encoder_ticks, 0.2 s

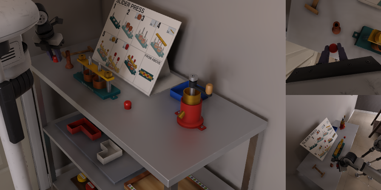R joints -104 108 83 130 85 70 -48, 597 227 71, 31 9 -95, 31 -95 1, 26. Torso joints 595. Base. Camera -301 -924 745, 68 52 -52, 61 -79 -1
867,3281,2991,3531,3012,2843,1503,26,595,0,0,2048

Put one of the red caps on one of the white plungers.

912,3284,2905,3530,2963,2917,1462,0,596,0,0,2048
